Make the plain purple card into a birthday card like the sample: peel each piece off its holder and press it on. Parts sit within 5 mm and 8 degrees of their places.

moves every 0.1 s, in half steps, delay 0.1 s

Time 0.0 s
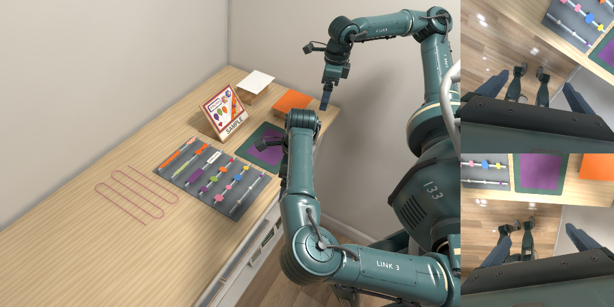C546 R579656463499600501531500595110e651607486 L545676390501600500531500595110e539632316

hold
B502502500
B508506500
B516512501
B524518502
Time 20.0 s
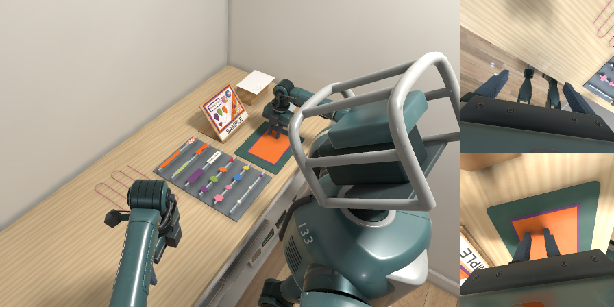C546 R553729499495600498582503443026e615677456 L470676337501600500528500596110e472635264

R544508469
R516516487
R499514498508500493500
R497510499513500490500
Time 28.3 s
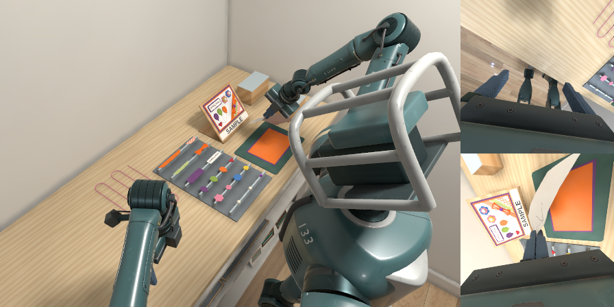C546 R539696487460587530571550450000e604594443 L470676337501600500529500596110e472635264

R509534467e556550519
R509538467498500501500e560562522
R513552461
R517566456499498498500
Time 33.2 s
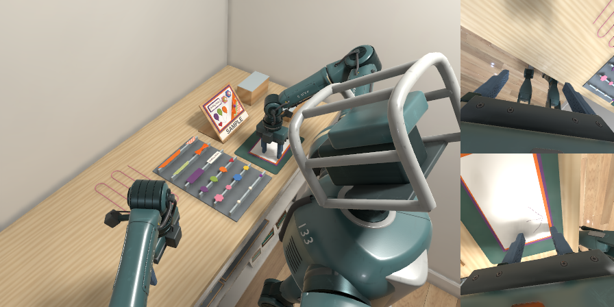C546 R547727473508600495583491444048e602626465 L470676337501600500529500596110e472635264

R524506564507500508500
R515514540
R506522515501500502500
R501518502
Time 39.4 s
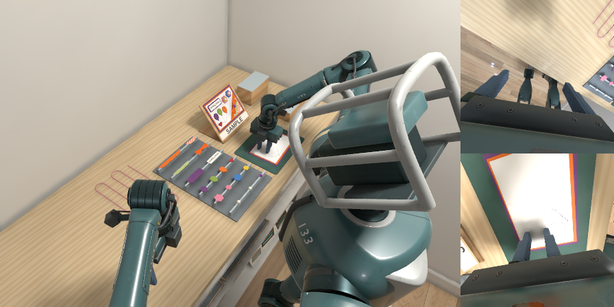C546 R540729479500600505585503447026e601632467 L470676337501600500529500596110e472635264

R543506474
R517516489
R502514499491500505500
R498506501484500509500
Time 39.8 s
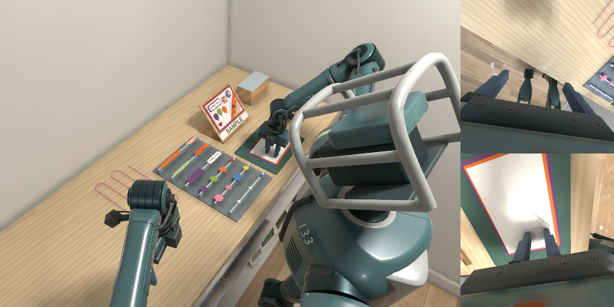C546 R547730475500600504585503447026e602625464 L471676337501600500529500596110e472635264

R498506501489500509500
hold
hold
R498486501
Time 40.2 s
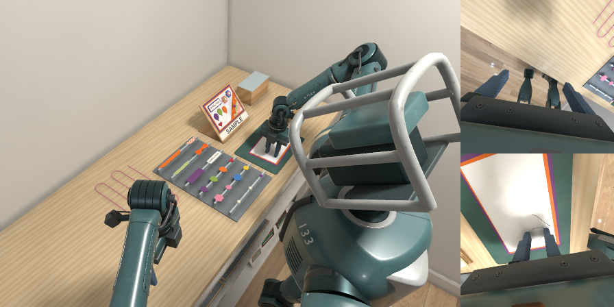C546 R547730475495600498585503447027e603624464 L471676337501600500529500596110e472635264

R494466501
R466456505500500500500
R435464506
R409480509501502497500
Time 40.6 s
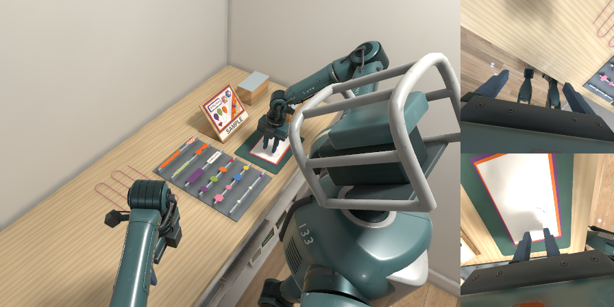C546 R542723475495600498585503447026e604623463 L471676337501600500529500596110e472635264

R397492512
R392496512
R393498514502500499500
R391498515503500498500e417662503
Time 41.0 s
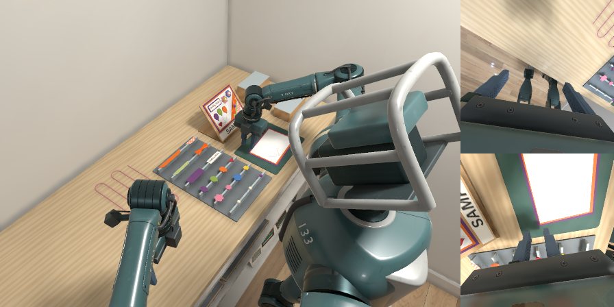C546 R521721477497600498584502446026e597644469 L471676337501600500529500596110e472635264

R390498516503502498500
R391496517
R392498519503500498500
R395498524504500500500
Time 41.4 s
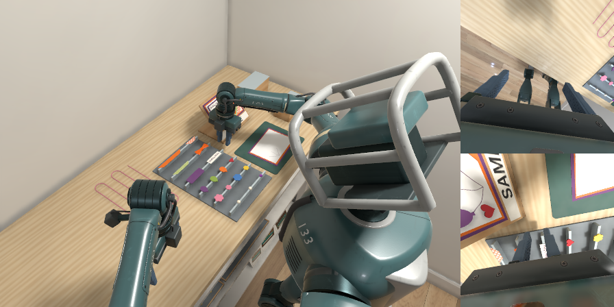C546 R499721480498600498583500444026e576672468 L470676337501600500529500596110e472635264

R394498527504502500500
R401500528504502500500
R410500527
R435500523504500500500
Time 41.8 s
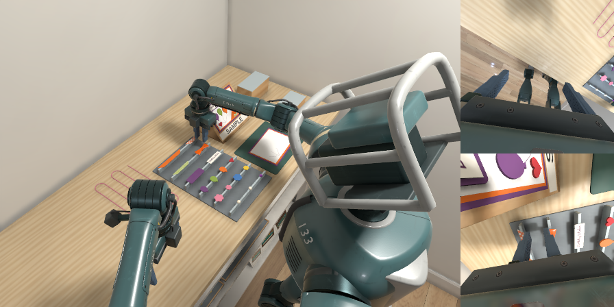C546 R478722484500600499582499443026e551675461 L470676337501600500529500596110e472635264

R459498516
R481498511
hold
hold
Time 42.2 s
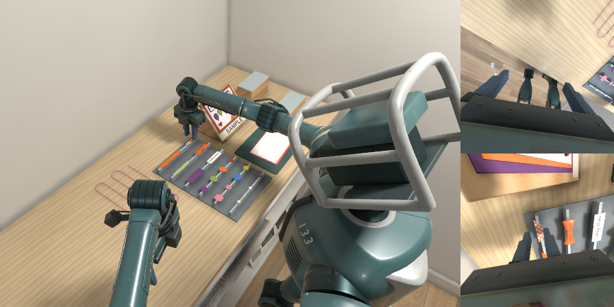C546 R470721486500600500582500443026e539672457 L470676337501600500529500596110e472635264

hold
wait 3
R498502501
hold
R498500501
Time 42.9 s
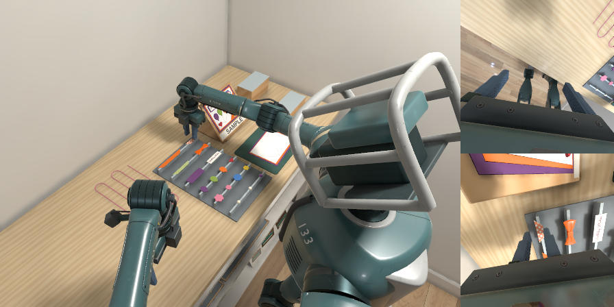C546 R470722487500600500582500443026e539672457 L471676337501600500529500596110e472635264

hold
hold
hold
R506514499500502500500
R512526498500504500500
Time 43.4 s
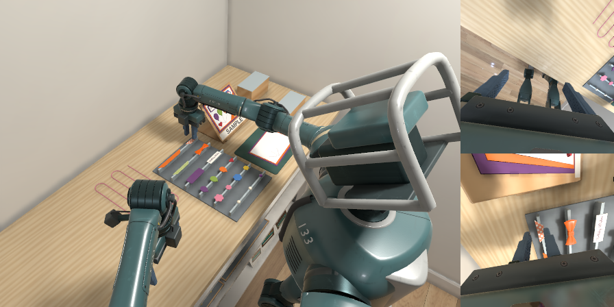C546 R470722487500600500582500443026e539672457 L470676337501600500529500596110e472635264

R513530499
R505524502
R500514500
R499506498
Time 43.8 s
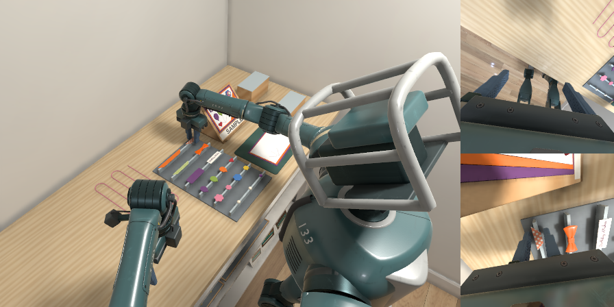C546 R472727487500600500581500442026e541674457 L471676337501600500529500596110e472635264

hold
R501500502500500500489
hold
hold
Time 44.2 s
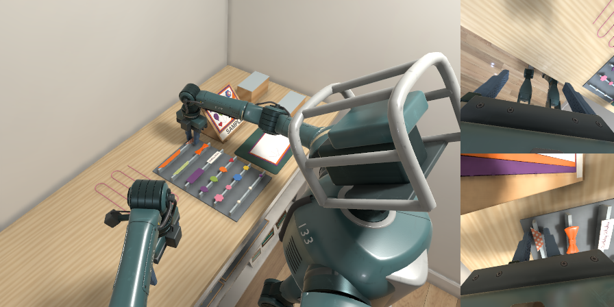C546 R472728487500600500581500442026e541674457 L471676337501600500529500596110e472635264

hold
hold
hold
R500498500
R500496500
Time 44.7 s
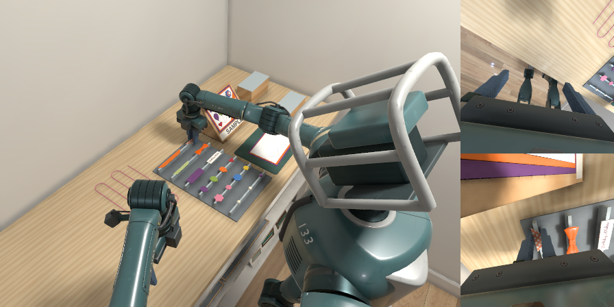C546 R472728487500600500581500442016e541674457 L471676337501600500529500596110e472635264

R500494500
R500494500
R500494500
hold
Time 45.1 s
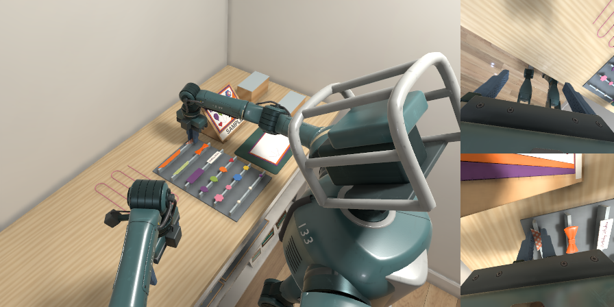C546 R472727487500600500581500442016e541674457 L470676337501600500529500596110e472635264

hold
hold
hold
hold
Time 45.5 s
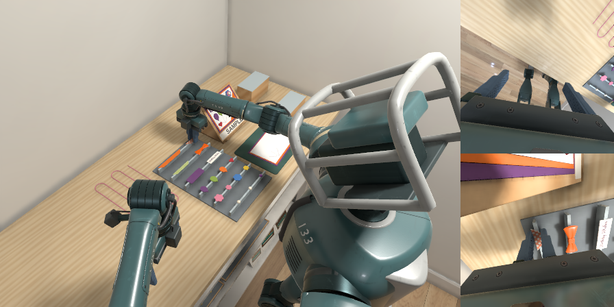C546 R472727487500600500581500442016e541674457 L470676337501600500529500596110e472635264

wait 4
R500498500
hold
hold
hold
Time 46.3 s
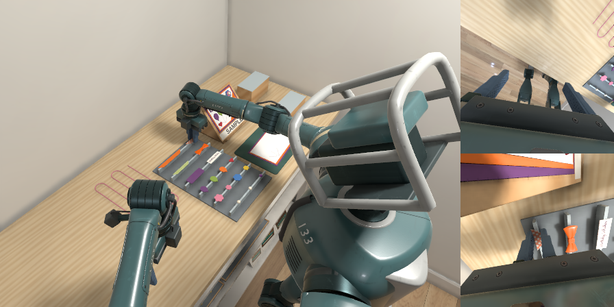C546 R472726487500600500581500442016e541674457 L470676337501600500529500596110e472635264

R500500500500500500497
R500498500500500500496
R500498500500500500509
R500496500
R500496500
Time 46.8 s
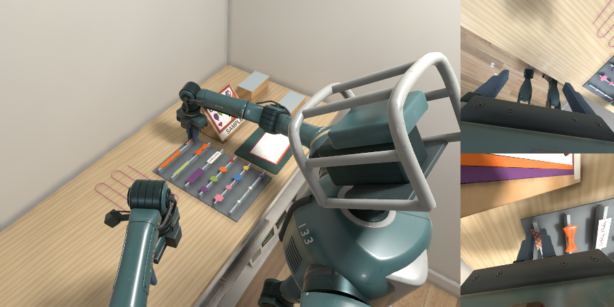C546 R472726487500600500581500442016e541674457 L471676337501600500529500596110e472635264

R502492499500498500500
R515480494500492500500
R537470489500484500500
R569480480497478499500
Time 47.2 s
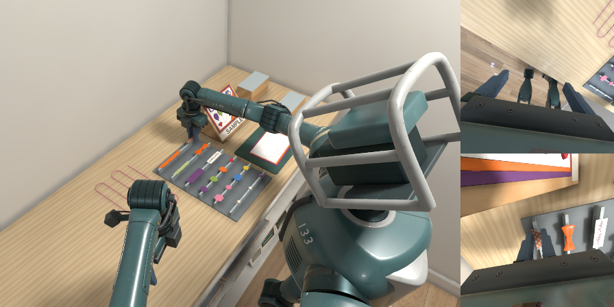C546 R473724486500600500583500444016e543674458 L470676337501600500529500596110e472635264

R595496473497476499500e605514533
R608504472499474498500
R611504477499472498500
R612504488497472499500
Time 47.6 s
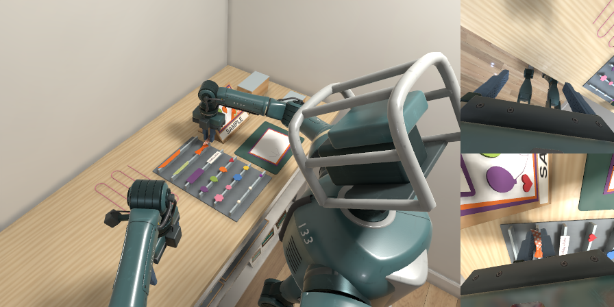C546 R491721482499600501591501459016e564675465 L471676337501600500529500596110e472635264

R614506496497472499500
R612508509497474499500
R612508516497474499500
R611506523497474499500
